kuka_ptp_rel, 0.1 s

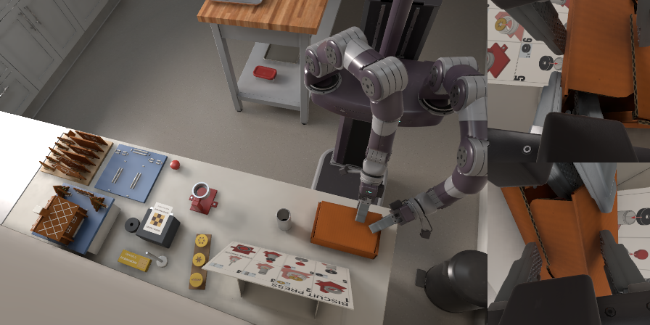R joints -44 41 27 104 51 -33 -100, 438 46 949, 62 0 -79, 79 2 62, 66. L joints 14 60 32 97 -62 -78 -82, 478 94 948, 61 -74 -28, -39 2 -92, 18. Torso joints 821. Base. Camera 871 -38 2050, -40 -29 -87, -34 93 -16

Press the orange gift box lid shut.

R: PTP_REL {A1 -0.01, A2 0.04, A3 0.07, A4 0.00, A5 -0.11, A6 -0.07, A7 0.14}
L: GRIP(22.3)
